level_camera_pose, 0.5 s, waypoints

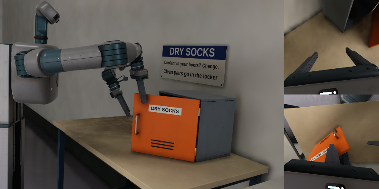R 23 223 1471, 25 96 9, -38 1 93, 0. L -66 347 1776, 50 87 3, 6 0 -100, 122. Base. Camera 1308, 1 13 99, 100 -6 0
R506556618525596509462501593000 L484587694550587503506500400122 B500500500

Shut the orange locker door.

R514556639524596512453500588000
